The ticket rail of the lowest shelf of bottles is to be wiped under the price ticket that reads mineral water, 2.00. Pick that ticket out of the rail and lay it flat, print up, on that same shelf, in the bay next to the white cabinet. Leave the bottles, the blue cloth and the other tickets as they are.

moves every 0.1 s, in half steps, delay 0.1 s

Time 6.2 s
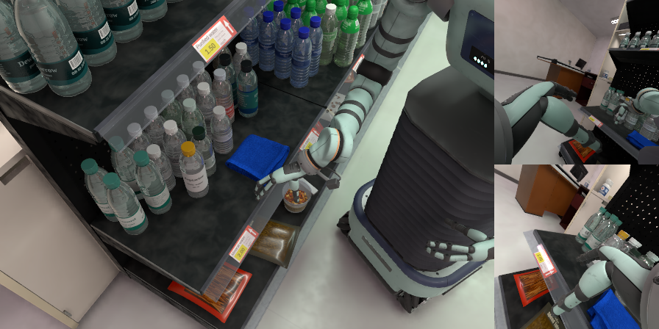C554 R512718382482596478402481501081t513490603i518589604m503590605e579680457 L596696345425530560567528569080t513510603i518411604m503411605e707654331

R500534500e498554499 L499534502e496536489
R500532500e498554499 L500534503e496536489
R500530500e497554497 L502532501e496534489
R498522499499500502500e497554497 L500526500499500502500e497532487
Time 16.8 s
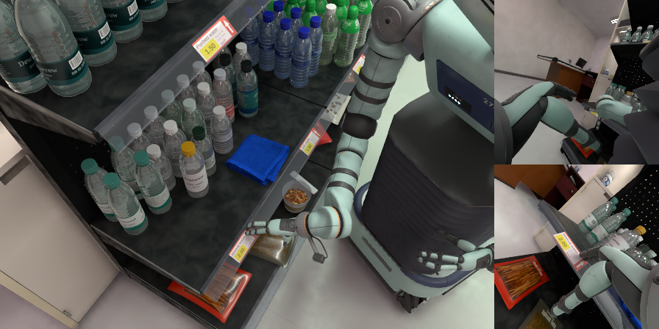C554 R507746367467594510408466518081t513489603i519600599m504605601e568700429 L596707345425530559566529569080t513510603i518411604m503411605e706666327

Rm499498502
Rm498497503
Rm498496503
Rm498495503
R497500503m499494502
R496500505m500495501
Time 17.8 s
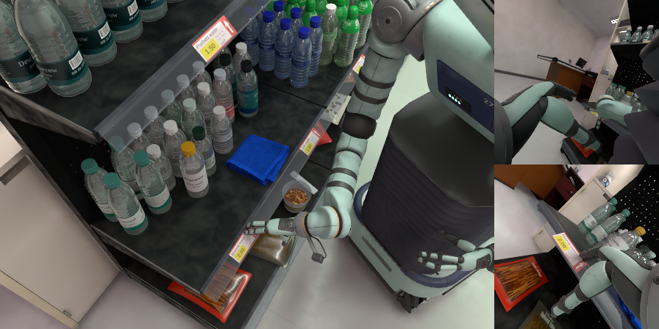C554 R506745367467594510408465517081t513489603i519600599m504601602e567700429 L596707345425530559566529569080t513510603i518411604m503411605e706666327

R497498503m499505499
Rm499502501
Rm500501501
Rm500499501
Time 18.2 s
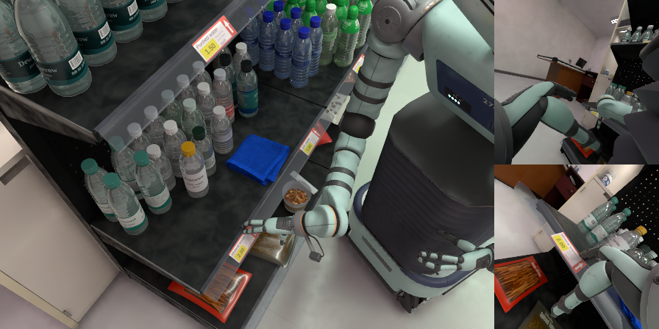C554 R505745368467594510408466518081t513490603i519600599m503606602e567700429 L596707345425530559566529569080t513510603i518411604m503411605e706666327

hold
R501494498498504499500m500499500
R504488495495506496500
R506488492494510495500
R508492491492512494500
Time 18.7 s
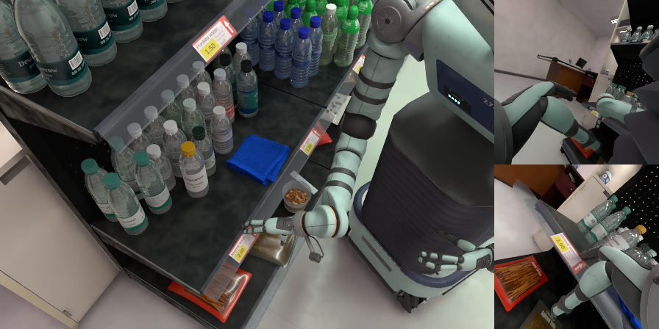C554 R505744367469595509408468520081t513489603i519600599m503604602e568700428 L596707345425530559566529569080t513510603i518411604m503411605e706666327

R506498489494510495500
R501502496
R500502500
R500500503m501499500
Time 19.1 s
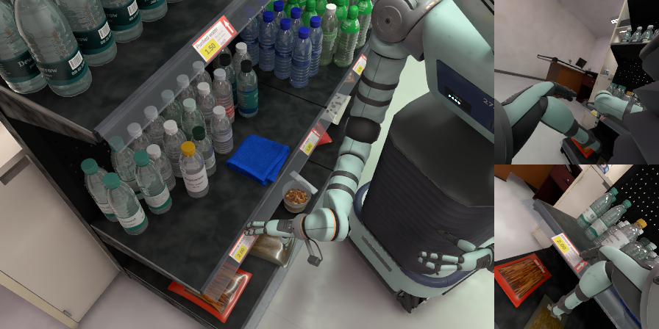C554 R506744365473596508408472528081t513489603i519600599m503604602e569700424 L596707345425530559566529569080t513510603i518411604m503411605e706666327

Rm501498501
hold
Rm500497502
hold
R499500502m500497502
R498500499m499497502
R497500497m499496501
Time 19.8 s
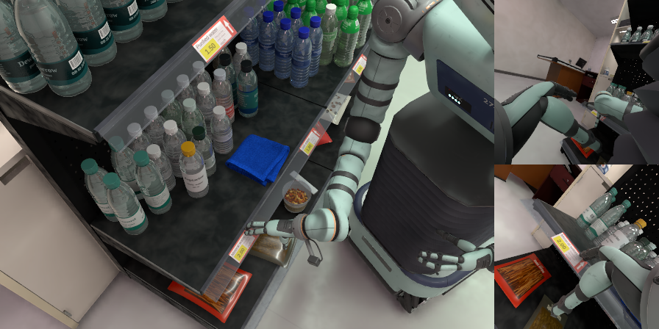C554 R506745365472596508408471528081t513489603i519600599m504604602e569700424 L596707345425530559566529569080t513510603i518411604m503411605e706666327

R495500493
R493500492m501497500
R495500493m503498500
Rm505499500
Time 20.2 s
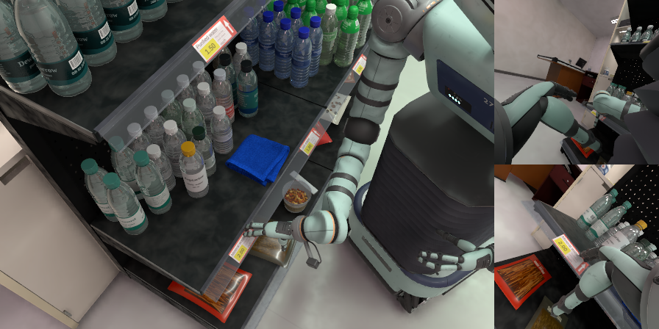C554 R505744364472596508409471528081t513489603i519600599m501603602e568699423 L596707345425530559566529569080t513510603i518411604m503411605e706666327

Rm506500501
Rm506500501
Rm504500502
Rm501512494
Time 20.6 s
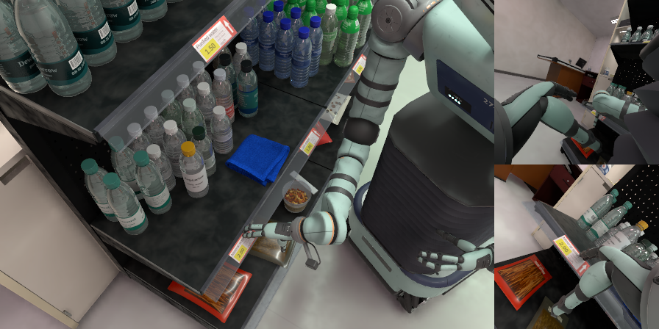C554 R505745363472596508408471528081t513490603i519600599m506604602e568699422 L596707345425530559566529569080t513510603i518411604m503411605e706666327

Rm498515491
Rm495515490
Rm496510492
Rm498502498
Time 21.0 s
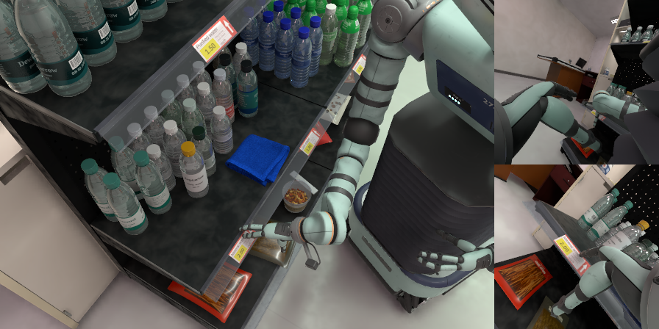C554 R505745363473596508408472528081t513489603i519600599m506618595e568699422 L596707345425530559566529569080t513510603i518411604m503411605e706666327

Rm500498502
hold
hold
Rm500499501
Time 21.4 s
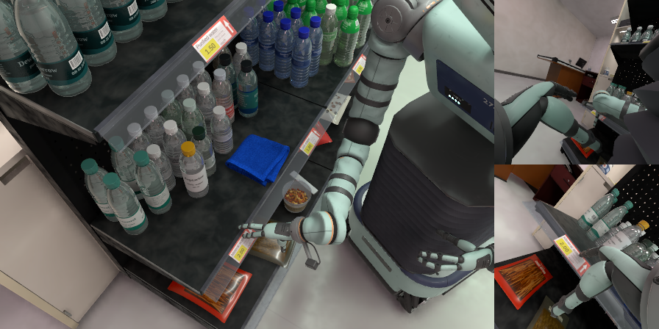C554 R505745363473596507408472528081t513489603i519600599m504620594e568699422 L596707345425530559566529569080t513510603i518411604m503411605e706666327

hold
hold
R501498506509506502500e487494487
R501498511520512503500e483490473
R503498515523514503500e484488469
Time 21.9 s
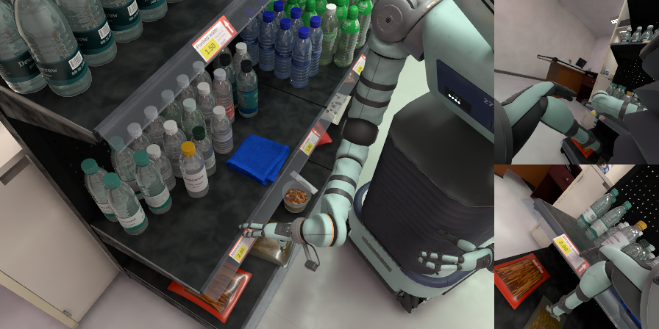C554 R505745364472595513409469529081t513489603i519600599m504619594e567699421 L596707345425530559566529569080t513510603i518411604m503411605e706666327

R503500515519514502500e486490473
R501502511510510503500e485492483
R498504506e485496496
R496502505e487498500
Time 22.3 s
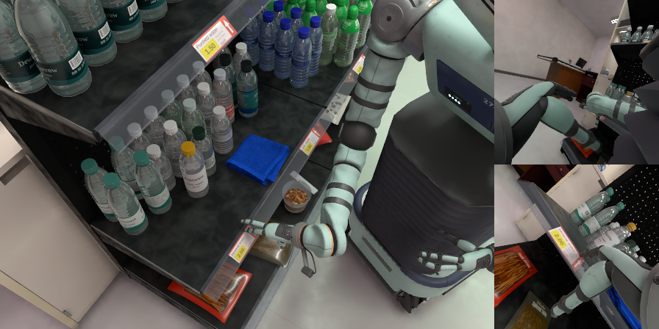C554 R505746367472592526413464533081t513489603i519600599m504619594e564697417 L596707345425530559566529569080t513510603i518411604m503411605e706666327

Re489498501
R499500504
Ri501501499
Ri501502498
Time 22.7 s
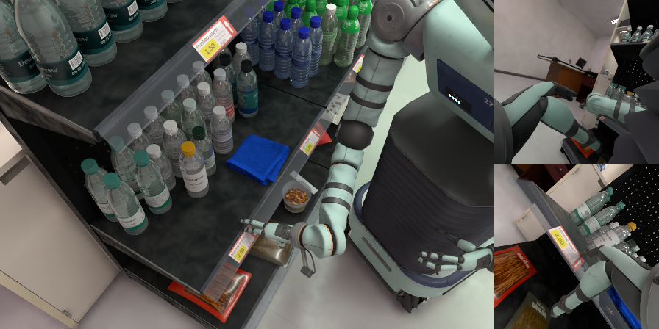C554 R505746367471592526413463533081t513489603i519600599m504619594e563697417 L596707345425530559566529569080t513510603i518411604m503411605e706666327

R499500502i501504497
Ri501506496
R499500502500500497500
R497498503500498497500i501506496
R496496505501496498500i501506496
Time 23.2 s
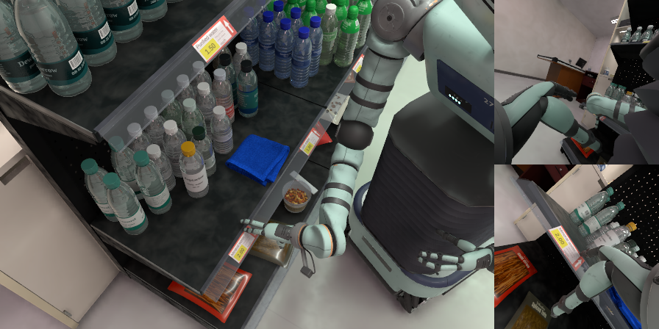C554 R505746367471592526413464533081t513489603i519603598m504619594e562696417 L596707345425530559566529569080t513510603i518411604m503411605e706666327

R498496506503496497500i500504497
R499494504503496497500i499497502
R499496502501496498500i499494504
R499496502i499494504
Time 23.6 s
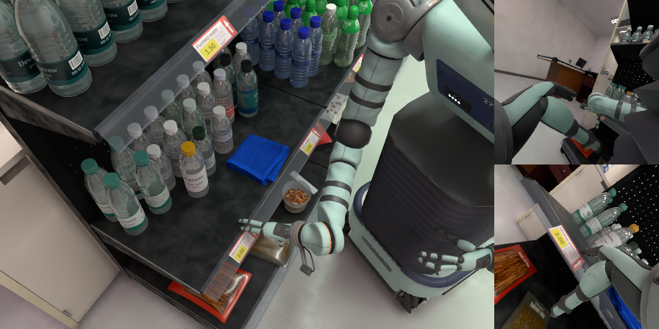C554 R504746368472592527411465529081t513489603i520606595m504619594e562697419 L596707345425530559566529569080t513510603i518411604m503411605e706666327

hold
Ri500496502
R500498500499502502500i500495503
R499498494497504510500i500494503
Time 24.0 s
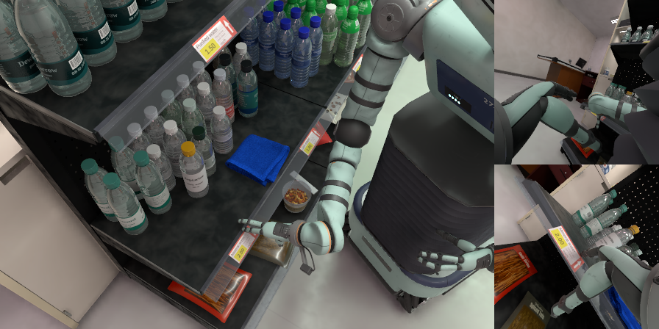C554 R504746368472592527411465529081t513489603i519601599m504619594e562697419 L596707345425530559566529569080t513510603i518411604m503411605e706666327

R500500490498508519500i500493503
R500508487499508527500e493486464
R497516487499506533500i501497501e485480457
R496516492501504527500i501502499e485478455
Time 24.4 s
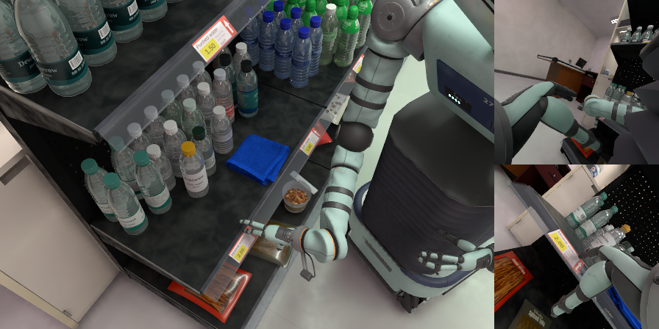C554 R503747366461588528418453533081t513490603i519596601m504619594e562695414 L596707345425530559566529569080t513510603i518411604m503411605e706666327

R495514496503502518500i501499501e487476456
R494510501502502510500i501496502e488482470
R497504503i500494503e493490487
hold
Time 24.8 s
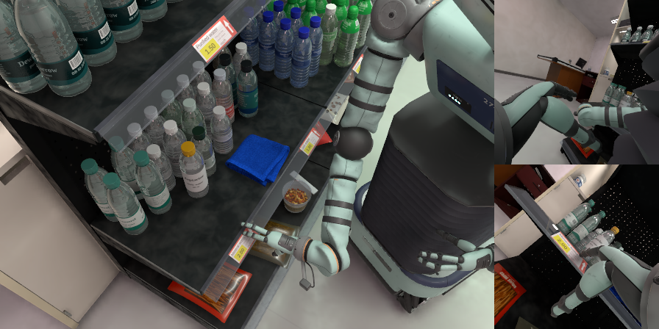C554 R502750365448580531427440534081t513490603i519599599m504619594e559691406 L596707345425530559566529569080t513510603i518411604m503411605e706666327

hold
hold
R490502484
R481502472
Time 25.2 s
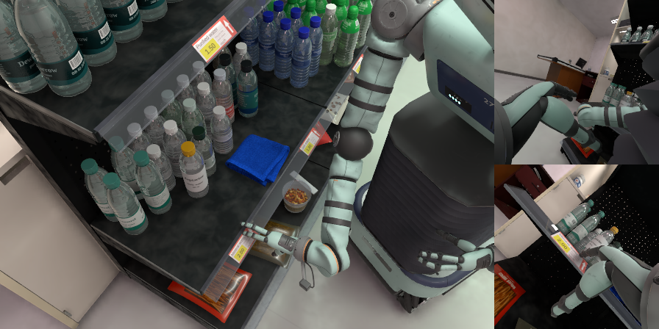C554 R501750365448580531428440534081t513490603i518600599m504619594e558689402 L596707345425530559566529569080t513510603i518411604m503411605e706666327

R485500480
Ri503493503
Ri505493503
hold
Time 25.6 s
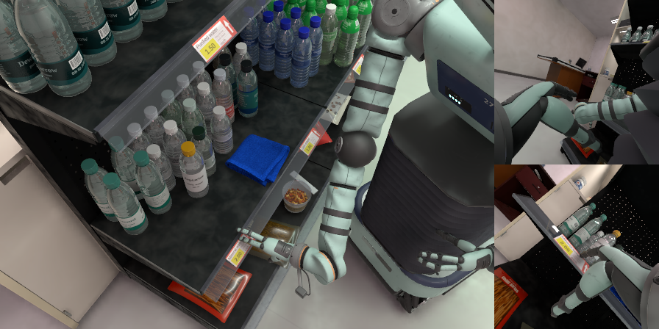C554 R499750361448579531428439534081t513490603i518599599m504619595e557684395 L596707345425530559566529569080t513510603i518411604m503411605e706666327

Ri505493504
Ri502493503
Ri500494503
Ri497495503
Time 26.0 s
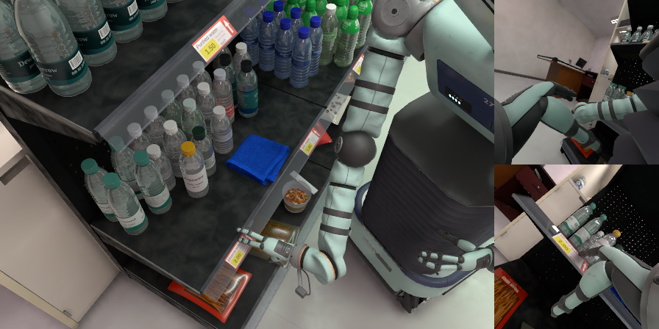C554 R499750361448579531428439534081t513490603i522599600m504619595e557684395 L596707345425530559566529569080t513510603i518411604m503411605e706666327

Ri495496502
R499502504i493499500
R498498506501498496500i493500499e488508518
R497498507501496496500i494503498e483514527
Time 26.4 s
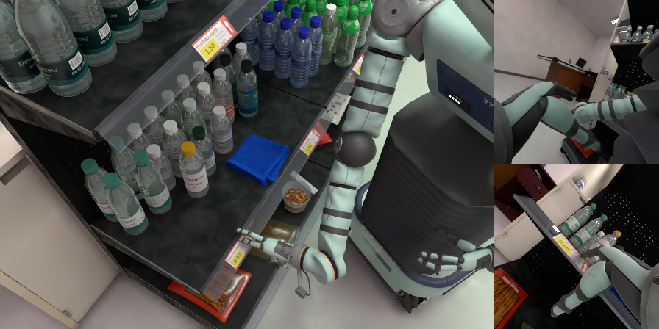C554 R499750360448580531428440533081t513490603i517599599m504619595e557684396 L596707345425530559566529569080t513510603i518411604m503411605e706666327

R498498509501494496500i498506496e487514528
R499498507501494496500i503506496e491510524
Ri509506496
Ri508502499
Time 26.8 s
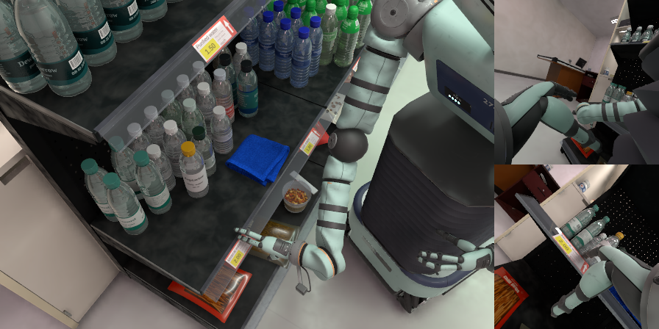C554 R498750361448580530425440530081t513490603i516603597m504619595e555687401 L596707345425530559566529569080t513510603i518411604m503411605e706666327

R500496503i509501499
Ri501497502
Ri497497502
hold
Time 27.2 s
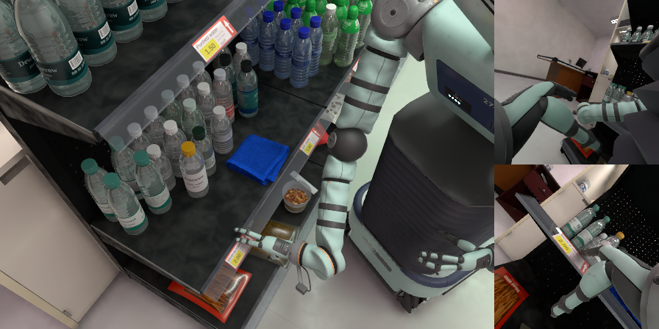C554 R498750361448580530425441530081t513489603i523603598m504619595e554687402 L596707345425530559566529569080t513510603i518411604m503411605e706666327

R503496503501496498500
R507492508507490495500
R510490516511482493500
R512490520511476493500i499498501
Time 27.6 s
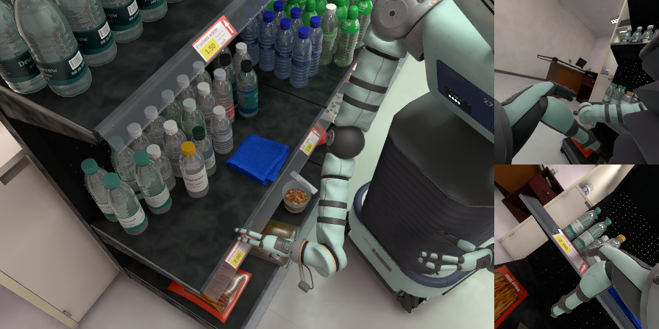C554 R499749362448580530422442523081t513489603i519601599m504619594e554689406 L596707345425530559566529569080t513510603i518411604m503411605e706666327

R512494520511474493500
R509498518509478495500
R504500514508486496500
R502498507504494498500
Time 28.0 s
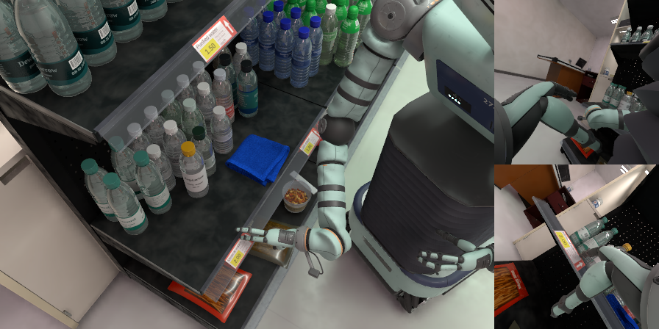C554 R501749366447581527417445504081t513490603i519600599m504619595e551694421 L596707345425530559566529569080t513510603i518411604m503411605e706666327

hold
hold
R499500502
R496500502
R496500502
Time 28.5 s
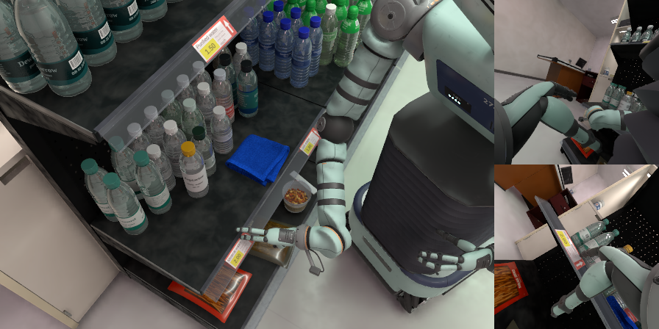C554 R501749366447581527417445503081t513490603i519600599m504619595e551694422 L596707345425530559566529569080t513510603i518411604m503411605e706666327

R497500503
hold
hold
R488494508503494497500
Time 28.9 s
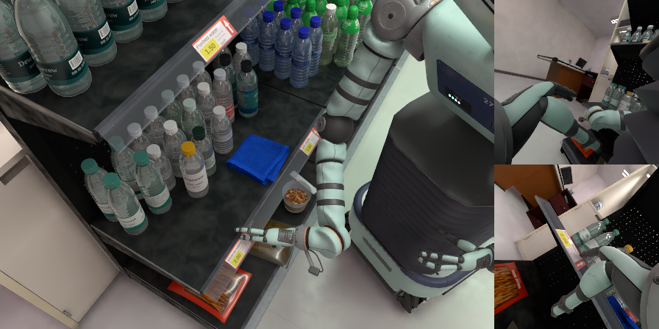C554 R501749366447580527417444503081t513490603i518600599m504619595e550694421 L596707345425530559566529569080t513510603i518411604m503411605e706666327

R479488514504490495500
R484492510
hold
hold
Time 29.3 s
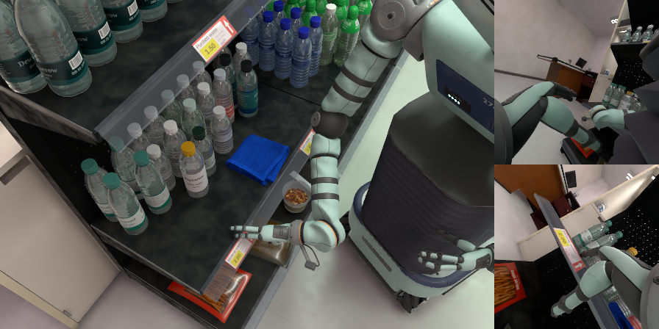C554 R498748368448581526416446498081t513490603i518600599m504619595e547694425 L596707345425530559566529569080t513510603i518411604m503411605e706666327

R502496501
R502496501
R504494495497504500500
R510492490496510499500
R516494487493514499500
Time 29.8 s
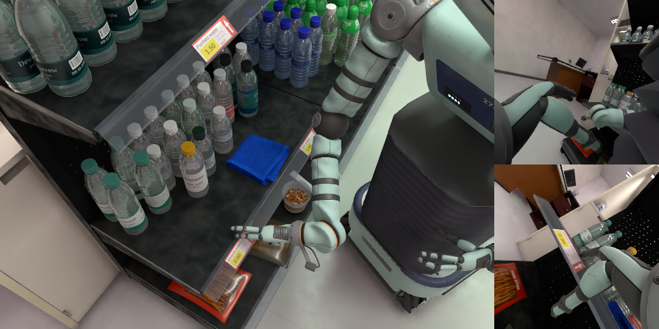C554 R498748367448581526416446501081t513490603i518600599m504619595e548694425 L596707345425530559566529569080t513510603i518411604m503411605e706666327

R520500488492516501500
R513504493494510501500
R506506499
R500504503
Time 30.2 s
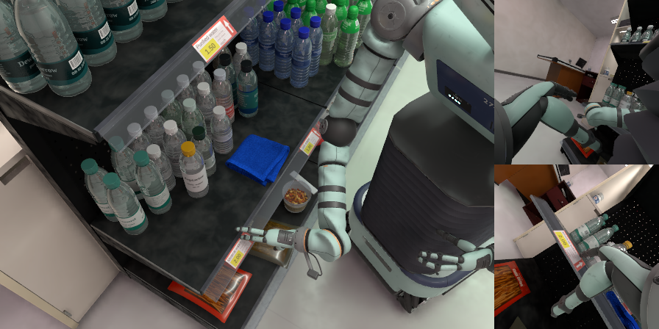C554 R501748365451583527416446511081t513490603i518600599m504619595e552694419 L596707345425530559566529569080t513510603i518411604m503411605e706666327

R497504503
hold
hold
R506498518e495504516
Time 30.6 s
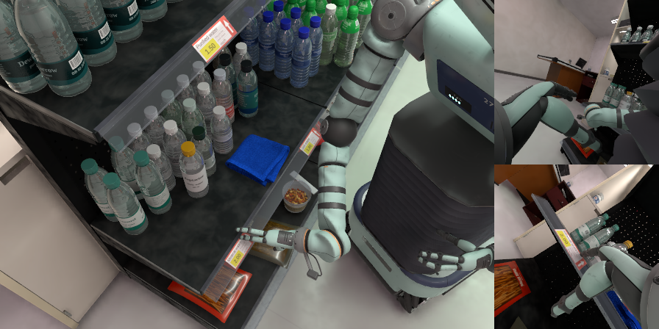C554 R501749365450582527417446510081t513490603i518602598m504619595e552694419 L596707345425530559566529569080t513510603i518411604m503411605e706666327

R512496530
R508496525
hold
hold
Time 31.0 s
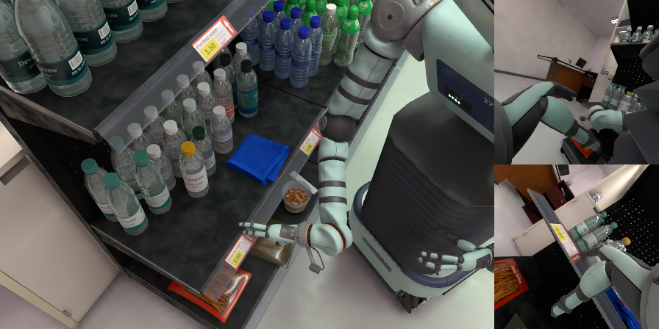C554 R503749369450583527416446510081t513490603i519602598m504619595e552695423 L596707345425530559566529569080t513510603i518411604m503411605e706666327

hold
R498502493
R496502486
R498500490
hold
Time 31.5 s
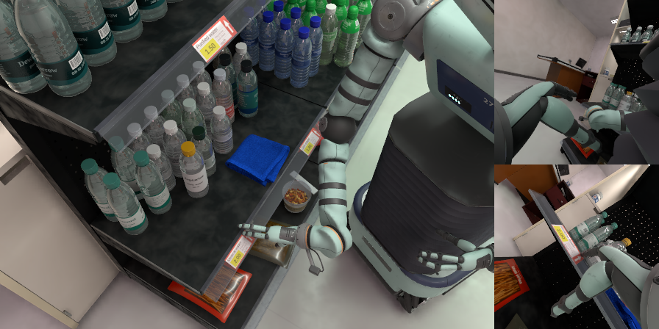C554 R503749367450582527417446511081t513489603i517602598m504619595e552695421 L596707345425530559566529569080t513510603i518411604m503411605e706666327

hold
hold
R497498495
R493500489
R493500492
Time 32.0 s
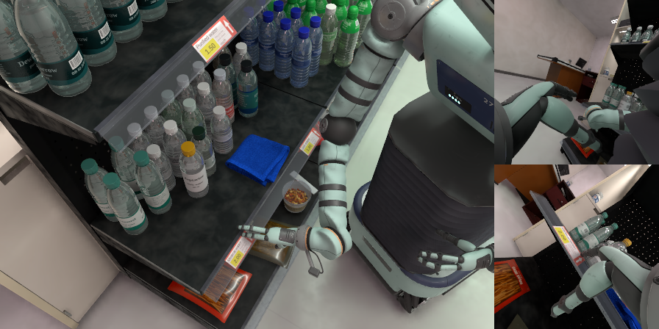C554 R502749367450582527417446511081t513489603i517602598m504619595e552695420 L596707345425530559566529569080t513510603i518411604m503411605e706666327

hold
hold
hold
R501492496494506488500
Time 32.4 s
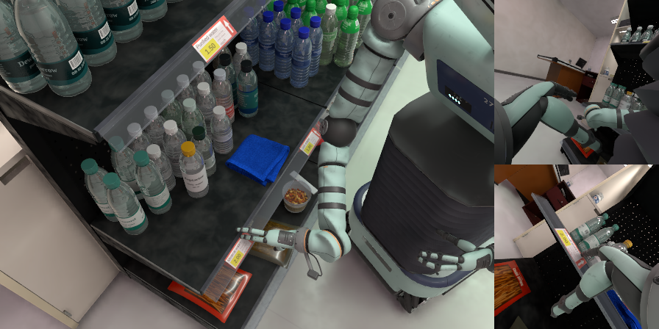C554 R502750365450582527417446511081t513489603i517602598m504619595e552694419 L596707345425530559566529569080t513510603i518411604m503411605e706666327

R500486490489514478500
R500486490486516476500
R499488492486514479500
R499492494491510485500
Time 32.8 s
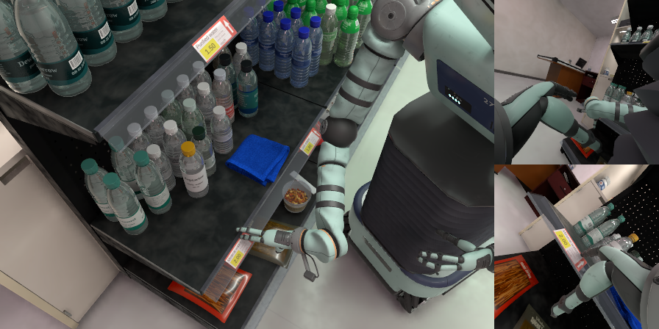C554 R502748363464590524412458522081t513489603i517602598m504619595e552694418 L596707345425530559566529569080t513510603i518411604m503411605e706666327

R498496499
hold
hold
R504498511
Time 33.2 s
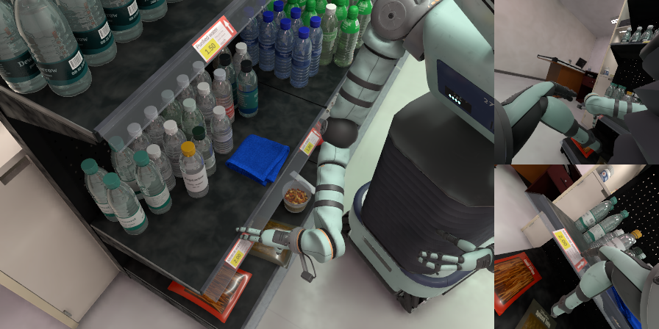C554 R502747363468592523411462526081t513489603i517602598m504619595e552694417 L596707345425530559566529569080t513510603i518411604m503411605e706666327

R509498518
hold
R502500507
hold
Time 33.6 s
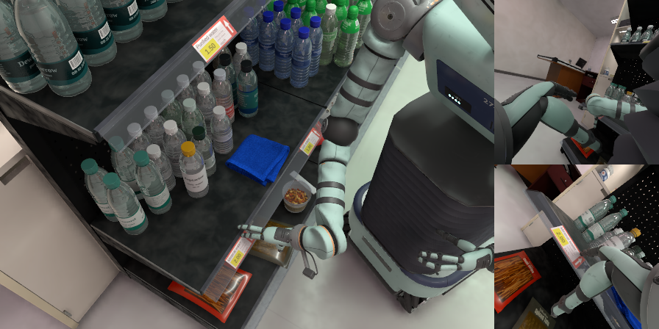C554 R503747365468592523411462526081t513489603i519602598m504619595e553695419 L596707345425530559566529569080t513510603i518411604m503411605e706666327

hold
R487498484500498497500
R475498470503494497500e472478465
R482498478
hold
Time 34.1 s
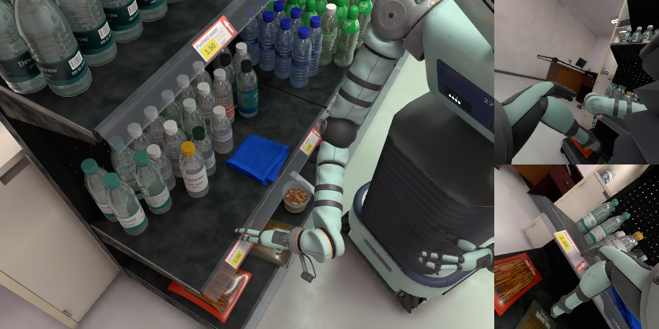C554 R501747361468592524410463523081t513489603i517602598m504619595e551693416 L596707345425530559566529569080t513510603i518411604m503411605e706666327

hold
hold
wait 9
R497498503
R495496503
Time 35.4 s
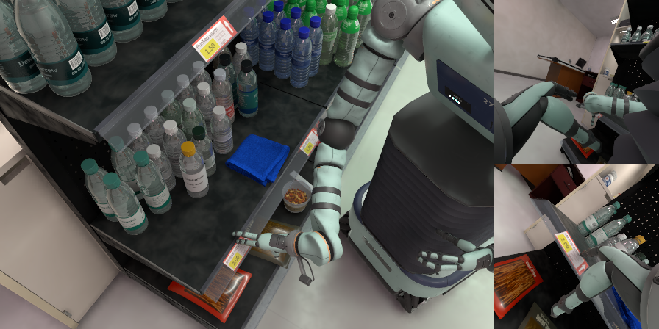C554 R500747360468592524410463523081t513489603i518602598m504619595e550692415 L596707345425530559566529569080t513510603i518411604m503411605e706666327

hold
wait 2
R497498503
R495496503
hold
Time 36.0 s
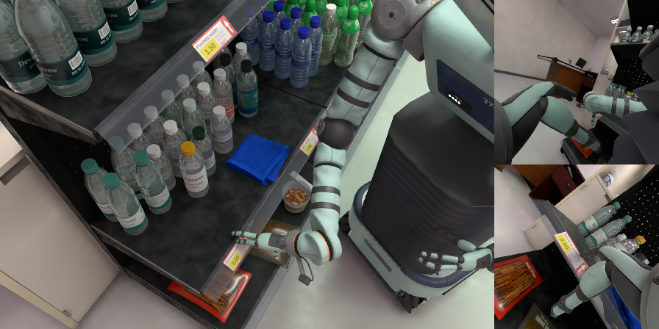C554 R500746360468592524410463523081t513490603i518600599m504619595e549692415 L596707345425530559566529569080t513510603i518411604m503411605e706666327

hold
hold
R502498501
R504496498
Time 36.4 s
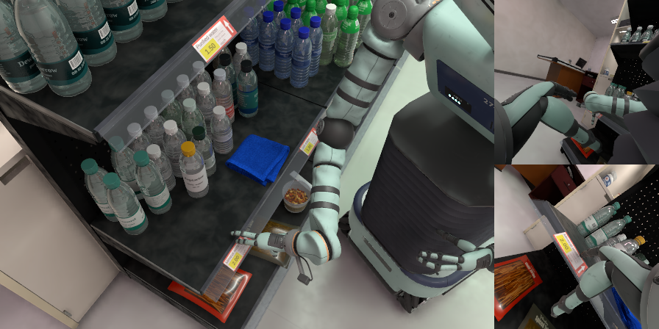C554 R499746360468592524410463523081t513490603i518600599m504619595e549692415 L596707345425530559566529569080t513510603i518411604m503411605e706666327

R501496493
R497496487
R498498490
R498500496
